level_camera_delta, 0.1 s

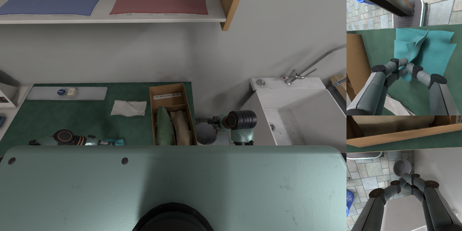R 233 612 214, -5 97 25, 0 -25 97, 0, tips 0 -4 145, 12 5 146, -12 4 146. L -376 712 113, 52 86 -1, -86 52 1, 0, tips 0 13 143, 12 -1 145, -12 0 145. Base. Head 0 66. Camera 770, 0 91 41, 100 0 0

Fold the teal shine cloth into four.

R500500500500500500501t500502500i500499500m500499499 L485508501500500497500t500480490i500515491m500516491 B500500500
